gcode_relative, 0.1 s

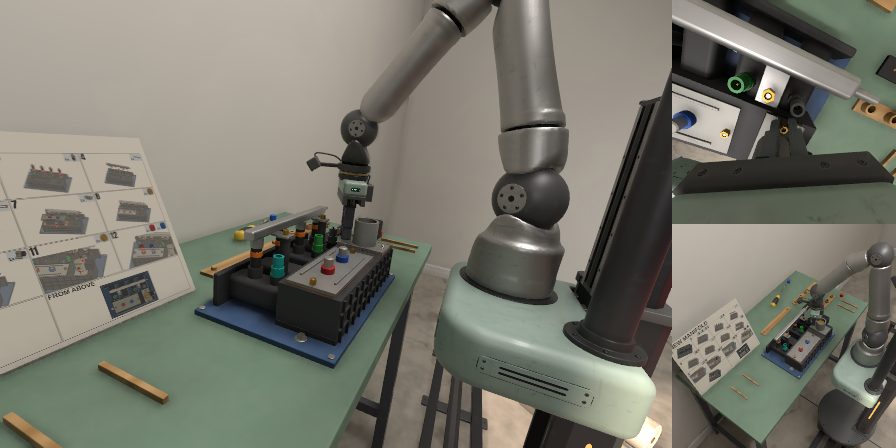R 370 -9 107, 0 0 -100, 47 -88 0, 11. Base. Camera 135 655 311, 35 -90 -26, -91 -39 12

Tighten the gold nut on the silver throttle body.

G91 G1 X-0.4 Y0.0 Z-0.1 A0.1 B0.0 C0.4 S0.0
